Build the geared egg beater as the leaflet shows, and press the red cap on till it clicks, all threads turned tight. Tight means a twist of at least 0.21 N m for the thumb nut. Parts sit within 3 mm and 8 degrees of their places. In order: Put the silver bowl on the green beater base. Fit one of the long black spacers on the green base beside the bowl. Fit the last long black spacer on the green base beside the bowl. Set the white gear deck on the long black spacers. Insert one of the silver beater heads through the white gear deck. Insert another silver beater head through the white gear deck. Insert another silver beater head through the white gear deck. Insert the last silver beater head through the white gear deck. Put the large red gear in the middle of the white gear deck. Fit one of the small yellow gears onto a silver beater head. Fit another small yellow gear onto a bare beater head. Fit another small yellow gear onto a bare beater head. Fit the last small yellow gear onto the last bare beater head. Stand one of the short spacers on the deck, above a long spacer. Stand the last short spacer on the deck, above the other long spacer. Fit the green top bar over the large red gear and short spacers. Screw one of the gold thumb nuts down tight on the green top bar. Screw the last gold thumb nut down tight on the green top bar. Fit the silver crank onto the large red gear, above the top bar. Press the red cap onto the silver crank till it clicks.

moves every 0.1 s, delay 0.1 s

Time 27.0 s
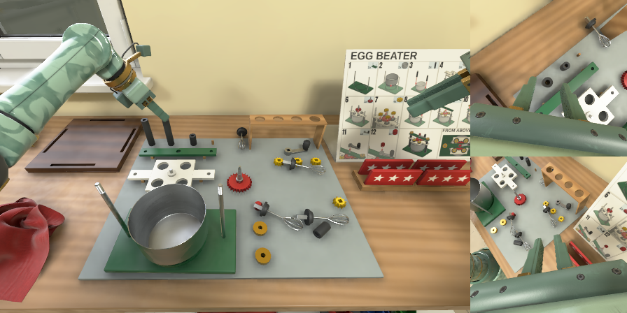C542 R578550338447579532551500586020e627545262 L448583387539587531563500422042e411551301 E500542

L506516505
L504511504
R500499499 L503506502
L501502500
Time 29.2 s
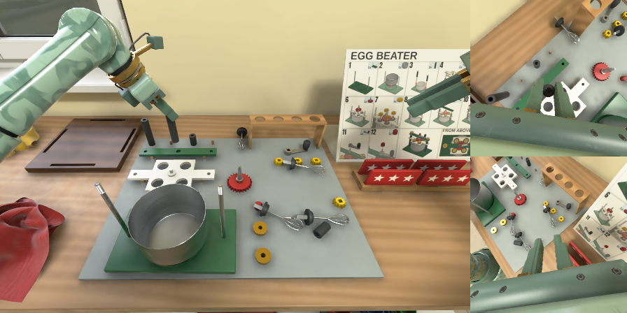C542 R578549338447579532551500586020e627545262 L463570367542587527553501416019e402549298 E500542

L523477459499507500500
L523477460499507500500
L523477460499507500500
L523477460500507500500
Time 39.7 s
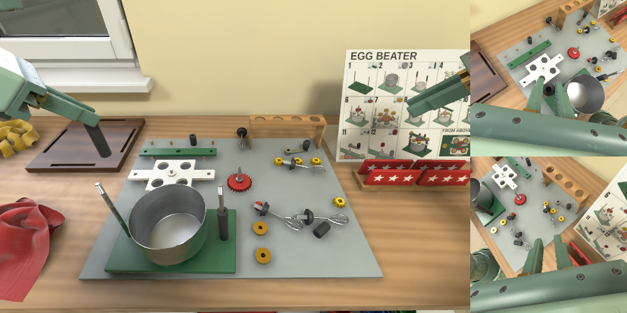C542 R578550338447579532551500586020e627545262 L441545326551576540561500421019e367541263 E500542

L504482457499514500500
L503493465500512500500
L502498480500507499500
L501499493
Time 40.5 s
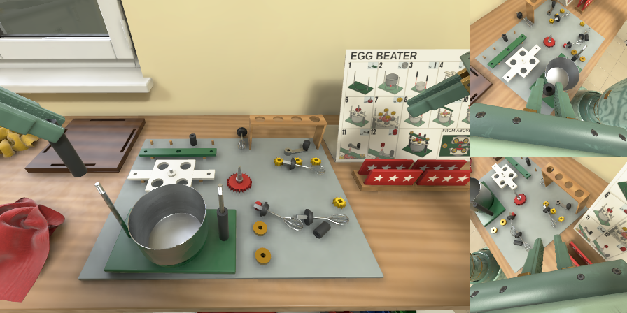C542 R578550338447579532551500586020e627545262 L443541311557576531547500412019e365539257 E500542

L512506495
L511506496499500499500
L506507498
L502509499
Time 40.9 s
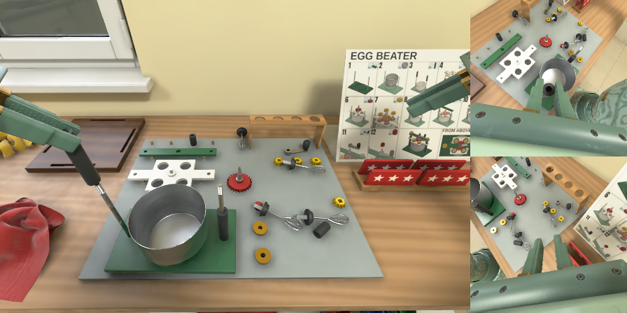C542 R578550338447579532551500586020e627545262 L447544310558576529547498412019e365540259 E500542

L500517499
L500527499
L500534499
L500537499
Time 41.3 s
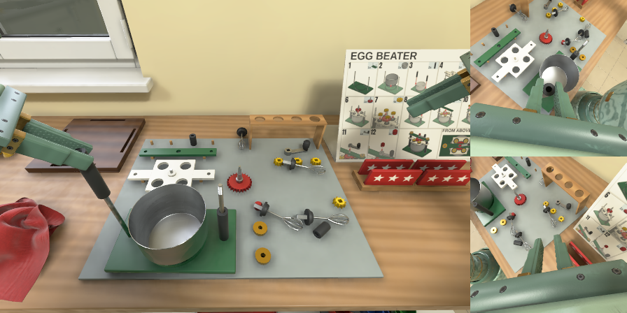C542 R578550338447579532551500586020e627545262 L448555310558576530547498412019e363543254 E500542

L500538499
L500538499
L500539498
L501538498
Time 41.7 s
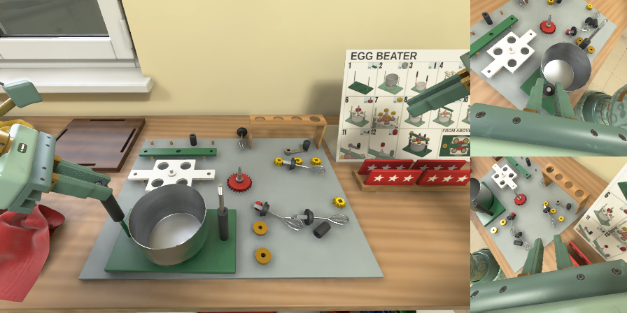C542 R578550338447579532551500586020e627545262 L447572310557576530548499412019e362545248 E500542

L501532499
L501525498499501499500
L501517499
L501510499
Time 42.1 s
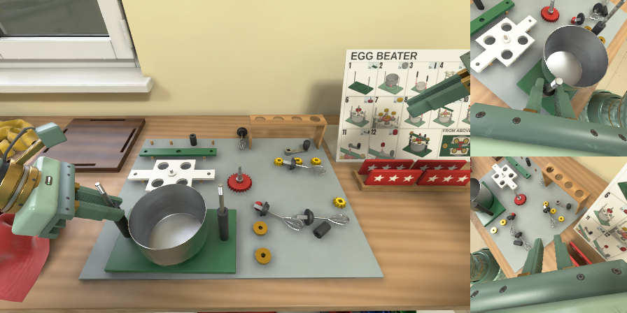C542 R578550338447579532551500586020e627545262 L447584310557576530547499412019e361548246 E500542

hold
hold
L501500499499500500513
hold
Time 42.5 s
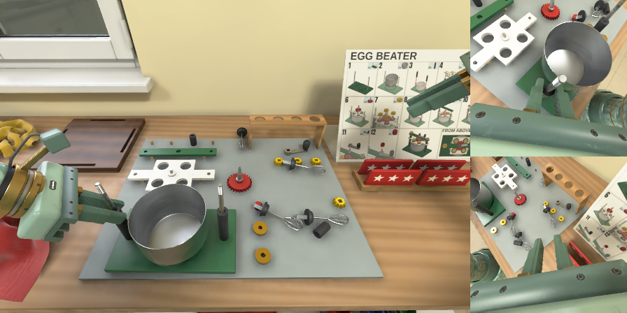C542 R578550338447579532551500586020e627545262 L447585310557576530547499412023e361548246 E500542

L501500499
hold
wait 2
L500484500
L500469500
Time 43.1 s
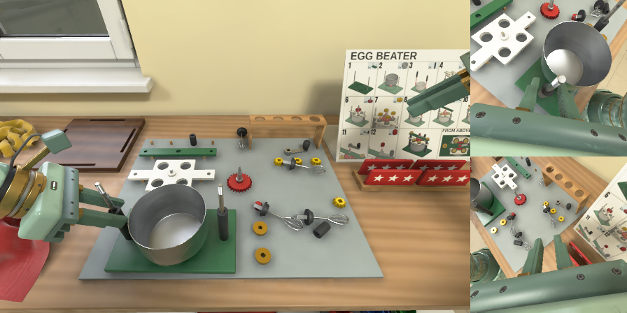C542 R578550338447579532551500586020e627545262 L448584309558576529547498412032e362547247 E500542

L500463500
L500464500500500500518
L500464502500500501500
L501466507500502502500
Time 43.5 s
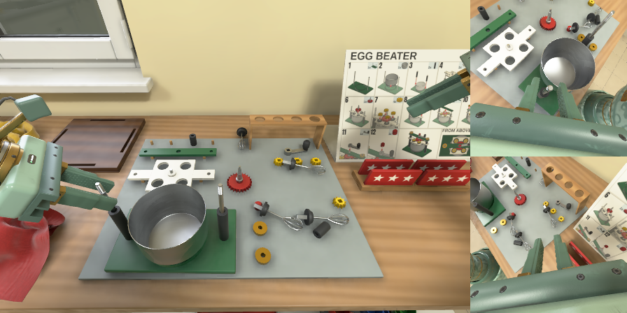C542 R578550338447579532551500586020e627545262 L448568310557577529547498412048e362545251 E500542

L504472522498506507500
L506478538496509512500
L508486546495510514500
L507494546495511515500
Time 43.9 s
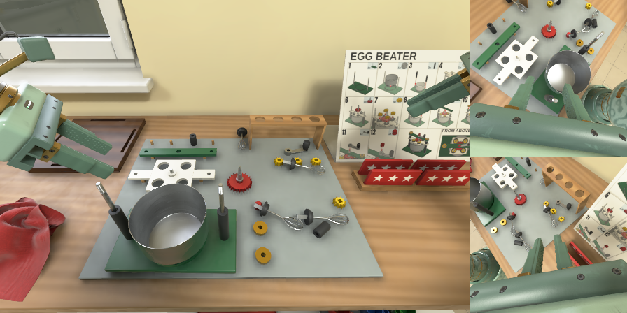C542 R578550338447579532551500586020e627545262 L449557321550584520538499408050e374544274 E500542

L505508541496511516500
L504523536497511516500
L502536529498510515500
L501544524499510515500
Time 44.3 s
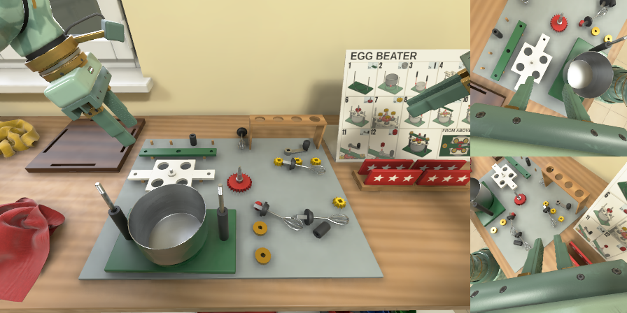C542 R578550338447579532551500586020e627545262 L452563338533594507522500402050e389542290 E500542

L500548521499511516500
L500550520498511516500
L499551519498511516500
L499548518499510515500
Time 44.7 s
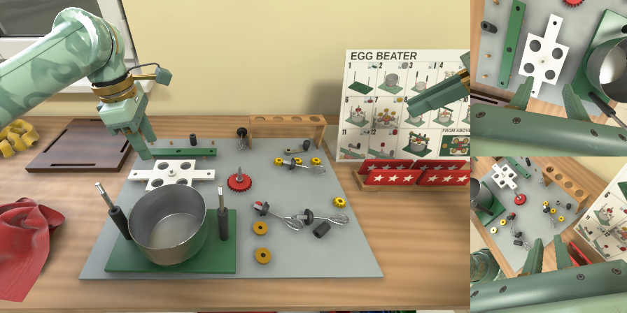C542 R578550338447579532551500586020e627545262 L452583347511599501506500400050e401549297 E500542

L499530511500506509500
hold
L499502499501500501500
hold
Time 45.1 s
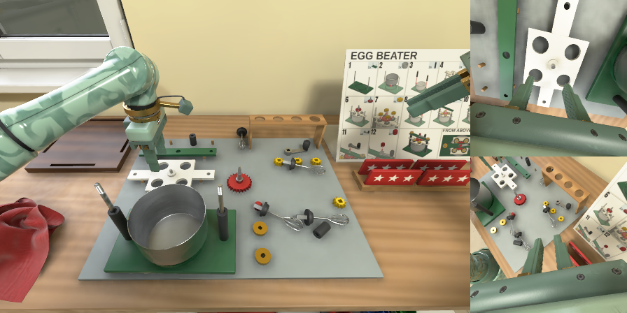C542 R578550338447579532551500586020e627545262 L452593351500600500498500400050e405552299 E500542

L500503499
L498510498500499500500
L496517497500498500500
L497519498
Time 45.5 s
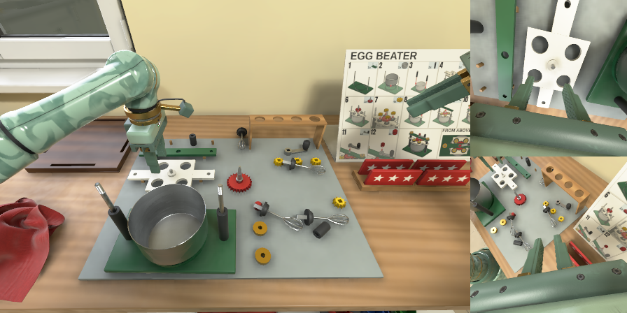C542 R578550338447579532551500586020e627545262 L451597351499600500499500400050e404554298 E500542

L499518499
L500514499
L500511499
L500508499
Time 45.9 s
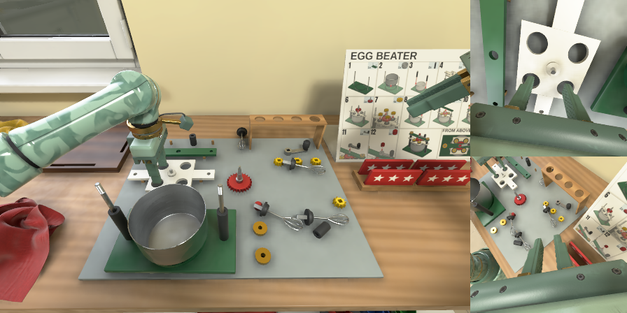C542 R578550338447579532551500586020e627545262 L451604350499600500500500400050e404558297 E500542

L500506499
hold
L500500500
L500500500500500500460
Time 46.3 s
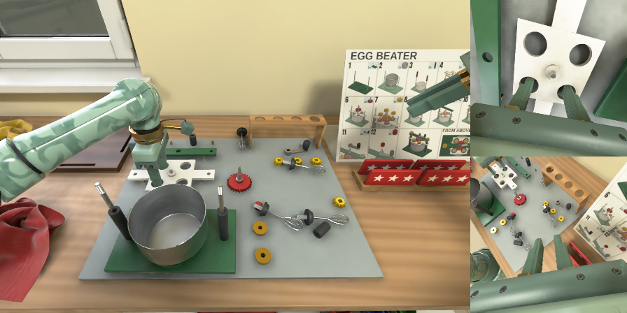C542 R578550338447579532551500586020e627545262 L451606350499600500500500400050e404560297 E500542

L500500499500500500460
L500499499500500500460
L500499500500500500490
L500499500500500500490
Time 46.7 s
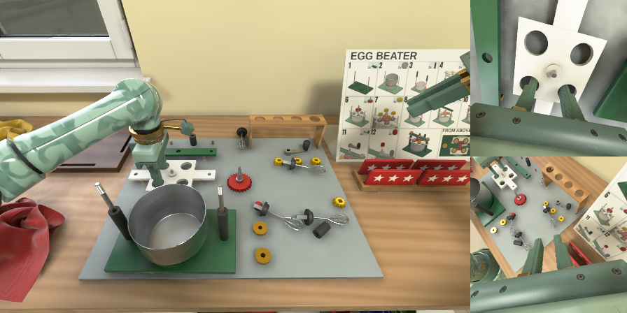C542 R578550338447579532551500586020e627545262 L451606350499600500500500400037e405560297 E500542

L500499499500500500490
hold
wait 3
L500490500
L500480499
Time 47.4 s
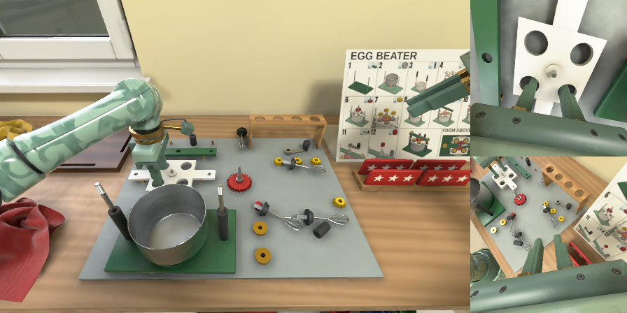C542 R578550338447579532551500586020e627545262 L451606350499600500500500400037e404559297 E500542

L501470496
L502464492
L503457489
L504453486500501500500
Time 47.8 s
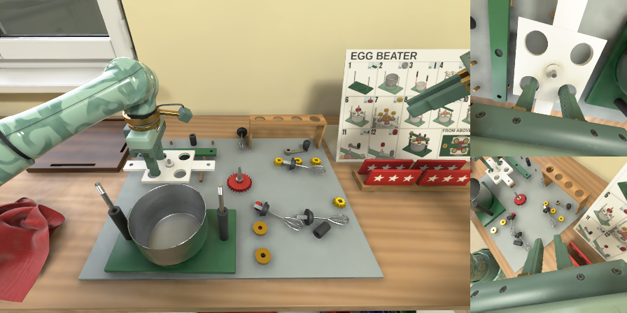C542 R578550338447579532551500586020e627545262 L452593348500600500500500400037e402549298 E500542

L505451485
L505450485
L505451484e499466498
L506454481500501500500
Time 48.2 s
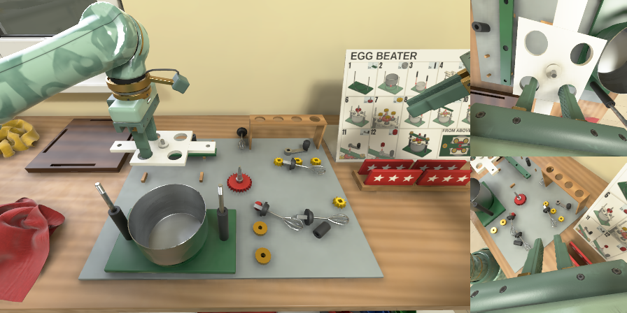C542 R578550338447579532551500586020e627545262 L454571342500600500499500400037e401534297 E500542

L509462473
L511471465
L514484458
L515496455499501500500
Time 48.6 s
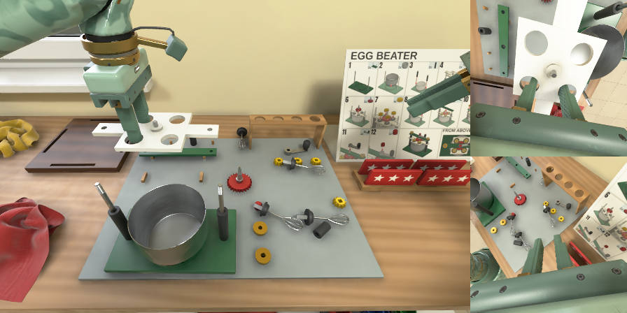C542 R578549338447579532551500586020e627545262 L458557329499600501498501400037e399522294 E500542

L512506461
L509511471e497507500
L505509485e499509502
L502503495e498503500
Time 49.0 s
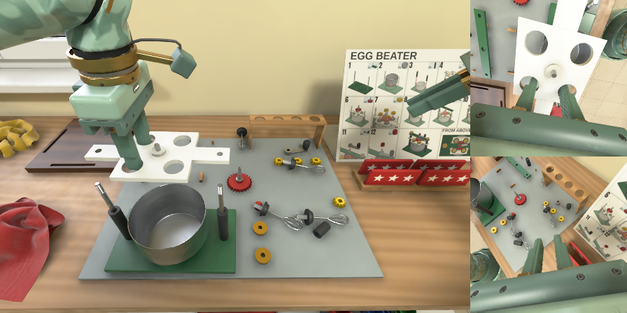C542 R578549338447579532551500586020e627545263 L462560315499600500497500400037e397523293 E500542

hold
L500499499
L500500498
L500503493
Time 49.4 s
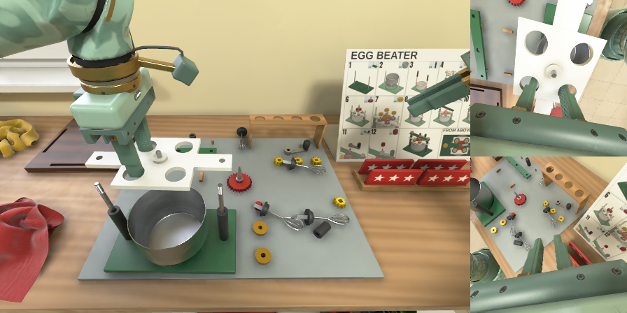C542 R578549338447579532551500586020e627544262 L463560314499600500497500400037e397522293 E500542

L499505487500499499500
L498506484
L498507485
L499507490
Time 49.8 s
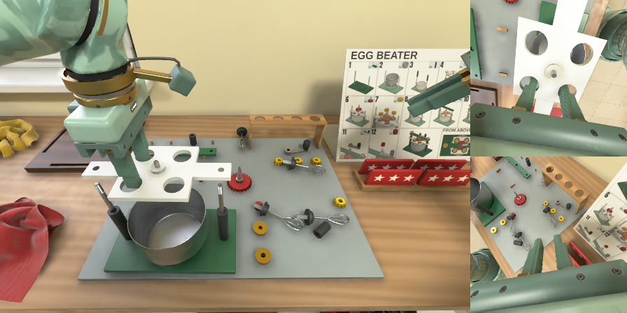C542 R578549338447579532551500586020e627545262 L462562309500600500498500400037e394524292 E500542

L500508496
L500511499
L500514499
L500512499
